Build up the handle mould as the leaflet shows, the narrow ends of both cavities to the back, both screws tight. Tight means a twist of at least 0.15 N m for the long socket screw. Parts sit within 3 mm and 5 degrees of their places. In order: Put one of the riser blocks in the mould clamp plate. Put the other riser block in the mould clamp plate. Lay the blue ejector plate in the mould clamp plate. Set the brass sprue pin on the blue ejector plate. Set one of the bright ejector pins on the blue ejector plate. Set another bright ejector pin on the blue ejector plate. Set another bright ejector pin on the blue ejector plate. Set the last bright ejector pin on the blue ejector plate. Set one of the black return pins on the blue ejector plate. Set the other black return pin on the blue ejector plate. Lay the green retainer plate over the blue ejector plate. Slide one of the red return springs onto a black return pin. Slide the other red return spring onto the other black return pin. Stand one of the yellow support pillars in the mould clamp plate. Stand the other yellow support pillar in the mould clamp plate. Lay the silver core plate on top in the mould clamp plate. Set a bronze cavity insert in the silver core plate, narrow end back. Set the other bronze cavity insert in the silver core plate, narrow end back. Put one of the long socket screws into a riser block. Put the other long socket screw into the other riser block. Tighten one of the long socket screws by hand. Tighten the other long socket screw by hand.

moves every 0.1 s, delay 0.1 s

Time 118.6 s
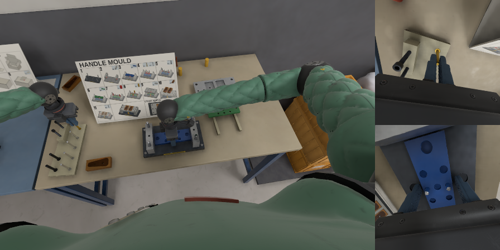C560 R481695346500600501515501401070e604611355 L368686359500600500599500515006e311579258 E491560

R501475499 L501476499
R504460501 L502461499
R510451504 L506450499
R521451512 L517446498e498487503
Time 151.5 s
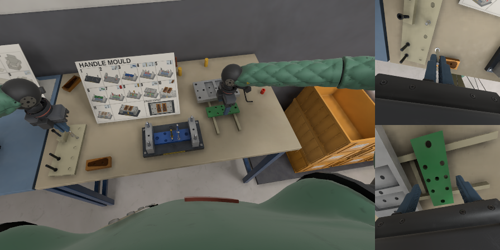C560 R543688385500600500519501402074e650586336 L383657336500600501599500515006e304564242 E491560

L558497508
L558498507
L558498507e519522554
L558498507e522521555
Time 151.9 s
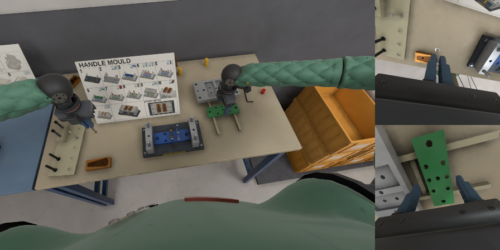C560 R543688384500600500519500402074e650586335 L406656340500600500599500515006e309573259 E491560

L559498507e526522556
L558499508e529522555
L556499508
L557498508
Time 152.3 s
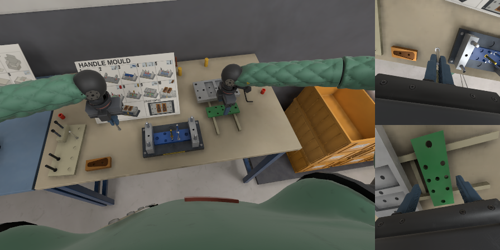C560 R543688384500600500519500402074e650586335 L430656343500600500599500515006e319581281 E491560

L557499507
L556500507e540519549
L555502507e542518546
L552512507e543521540
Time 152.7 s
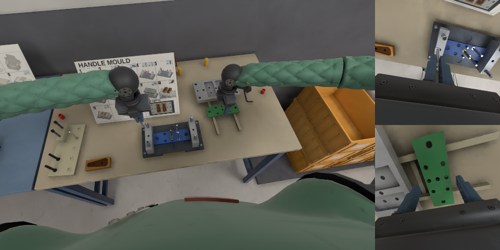C560 R543688384500600500519500402074e650586335 L454656346500600500599500515006e334590301 E491560

L546524505
L532535503
L516539501
L505532500
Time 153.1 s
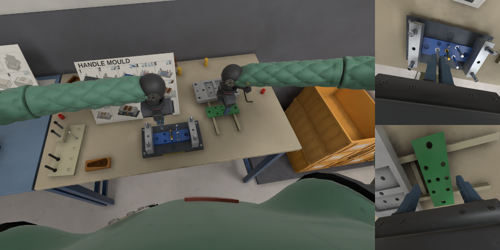C560 R542689384500600500519500402074e649586335 L470668348500600500599500515006e349600314 E491560

L500521498
L499509498
Le502499503
hold
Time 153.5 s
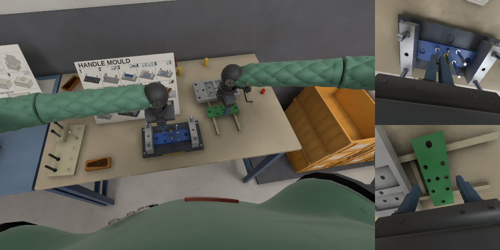C560 R543688384500600500519501402074e650586335 L472676349500600501599500515006e352606313 E491560

hold
hold
hold
L498498499
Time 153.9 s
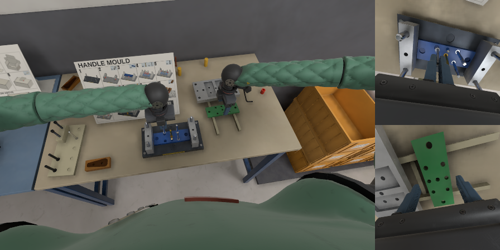C560 R543688384500600500519500402074e649586335 L472676349500600500599500515006e351605313 E491560

L497498499
L497499498
hold
hold
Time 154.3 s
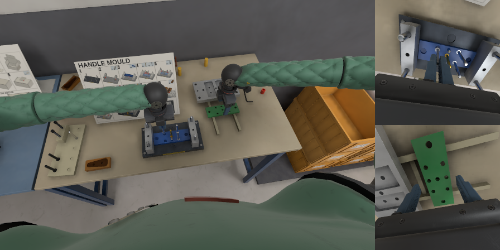C560 R543688384500600500519501402074e649586335 L471676349500600500599500515006e351604313 E491560

L500499499
L500504500
L500508500
L500510499
L499508499
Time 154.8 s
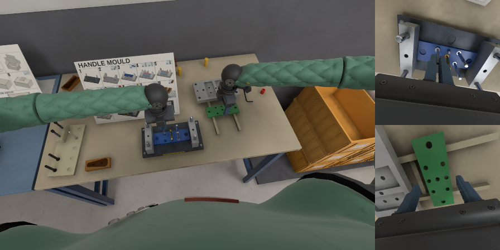C560 R543688384500600500519500402074e649586335 L471677349500600500599500515006e351606313 E491560

L499504499
hold
hold
hold
hold
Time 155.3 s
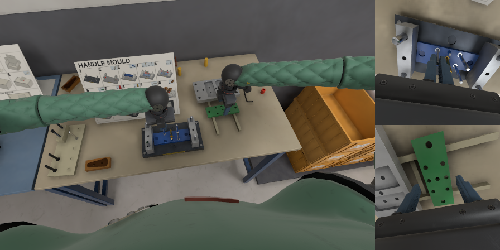C560 R543688384500600500519500402074e649586335 L471680349500600500599500515006e352607312 E491560

hold
L500500499
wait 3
L499500499500500500516
hold
hold
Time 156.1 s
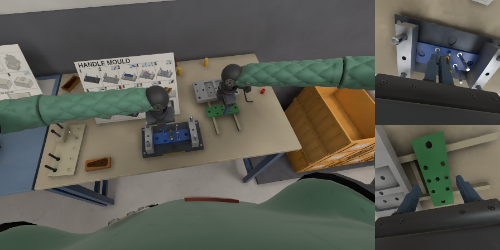C560 R543688384500600500519500402074e649586335 L471680349500600500599500515006e352607313 E491560

hold
hold
hold
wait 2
L500489499
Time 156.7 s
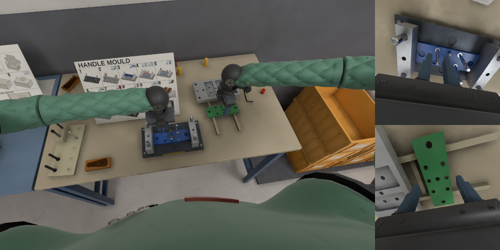C560 R543688384500600500519501402074e649586335 L471680349500600500599500515022e352607312 E491560

L498477499
L490465499e490482502
L480461498e482476497
L465470497e472476485
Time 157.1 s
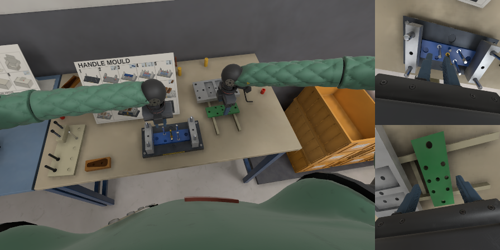C560 R543688384500600500519500402074e649586335 L469670349500600501599500515022e350603313 E491560

L452483496500500500504e464479472
L444493497e462481465
L443497498e465482464
L442499498e466481462
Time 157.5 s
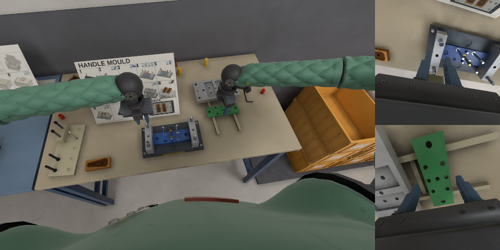C560 R543688384500600500519501402074e649586335 L452664348500600501599500515026e336594302 E491560

L444499497e470481462
L444499497e472481461
L443499497e474481461
L445499497
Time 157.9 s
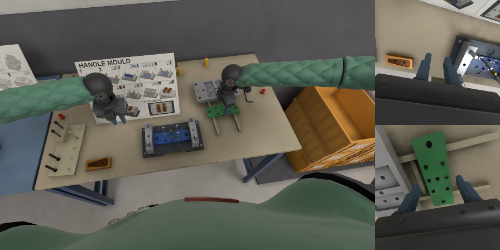C560 R543689384500600500519500402074e650586335 L426664348500600501599500515026e322585285 E491560

L444499497
L443499497
L444499497
L444499498e487482469
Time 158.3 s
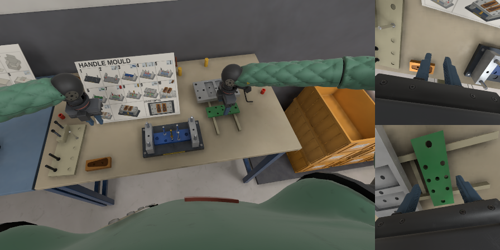C560 R543688384500600500519501402074e650586335 L402664347500600500599500515026e312577267 E491560

L444499498
L446500498
L448504497
L457515498
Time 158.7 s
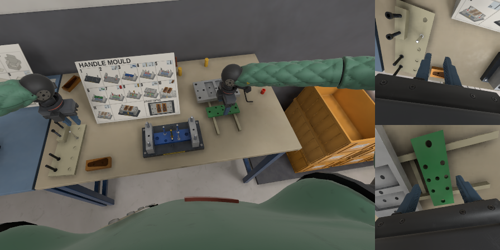C560 R543688384500600500519500402074e650586336 L379665347500600500599500515026e307570252 E491560

L471524498
L485524499
L495517499
L501507500
